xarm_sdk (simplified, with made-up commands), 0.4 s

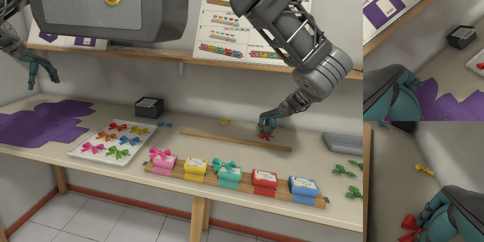R 505 -400 15, 0 -1 -100, 56 83 -1, 8, tips 15 33 124, 24 54 126, 6 57 125, -10 41 57. L 145 475 207, 1 -1 -100, -100 2 -1, 96, tips 15 12 123, 21 -106 124, 4 -106 125, -13 -107 122. Base. Camera -491 -363 476, 85 32 -41, 37 -93 5
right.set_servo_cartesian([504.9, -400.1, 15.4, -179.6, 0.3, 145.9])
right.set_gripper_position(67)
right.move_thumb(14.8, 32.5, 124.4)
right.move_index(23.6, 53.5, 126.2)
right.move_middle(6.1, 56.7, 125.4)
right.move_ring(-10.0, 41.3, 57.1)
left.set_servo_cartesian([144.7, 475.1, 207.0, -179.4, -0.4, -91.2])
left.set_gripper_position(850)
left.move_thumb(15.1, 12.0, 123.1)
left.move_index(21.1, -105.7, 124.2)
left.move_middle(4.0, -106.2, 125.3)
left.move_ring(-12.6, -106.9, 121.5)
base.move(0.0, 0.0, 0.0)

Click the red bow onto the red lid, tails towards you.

right.set_servo_cartesian([494.8, -393.6, 29.6, -177.3, -2.0, 142.7])
right.set_gripper_position(0)
right.move_thumb(17.1, 51.4, 117.9)
right.move_index(21.1, 42.9, 122.4)
right.move_middle(5.6, 47.7, 121.2)
right.move_ring(-9.9, 41.4, 56.9)
left.set_servo_cartesian([144.5, 475.2, 207.0, -179.4, -0.4, -91.2])
base.move(0.1, 0.0, 0.0)
